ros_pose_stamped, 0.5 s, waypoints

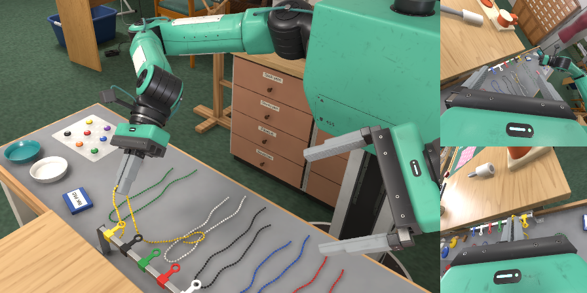R 597 -235 964, 74 31 -60, 12 -93 -34, 3. L 523 115 1128, 46 -74 -50, -63 -67 40, 110. Camera 848 254 1453, -58 -55 -60, -70 72 1
right_pose: {position: {x: 0.5968, y: -0.2346, z: 0.9639}, orientation: {x: -0.893, y: 0.015, z: -0.412, w: 0.181}}
right_gripper: {position: 0.0033}
left_pose: {position: {x: 0.5229, y: 0.1147, z: 1.1283}, orientation: {x: 0.836, y: -0.227, z: 0.366, w: 0.340}}
left_gripper: {position: 0.1100}

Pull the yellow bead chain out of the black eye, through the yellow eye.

right_pose: {position: {x: 0.5979, y: -0.2356, z: 0.9104}, orientation: {x: -0.892, y: -0.040, z: -0.423, w: 0.156}}
right_gripper: {position: 0.0000}
left_pose: {position: {x: 0.5229, y: 0.1149, z: 1.1282}, orientation: {x: 0.836, y: -0.227, z: 0.366, w: 0.341}}
